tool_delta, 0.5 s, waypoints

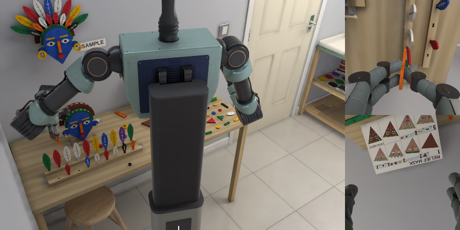R 126 753 1525, -35 60 72, -93 -12 -35, 126, tips 0 -75 146, 12 74 147, -12 74 147. L -549 993 1197, -7 100 -6, 53 -1 -85, 0, tips 0 8 145, 12 -7 146, -12 -7 146. Base. Camera 1979, 1 58 81, 100 -1 0

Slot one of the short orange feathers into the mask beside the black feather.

R500500500i500500500m500500500 L534394461508541498500t500480489i500516492m500515492 B500500500
